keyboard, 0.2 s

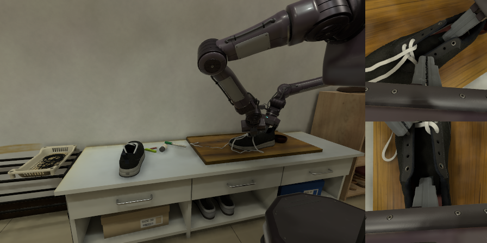R 469 325 969, -41 90 -15, -35 0 94, 0. L 394 301 911, 33 71 63, 94 -19 -28, 2. Base. Camera 808, 1 25 97, 100 -2 0

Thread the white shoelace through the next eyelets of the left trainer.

R> z4 L> d1 k1 q6 j1
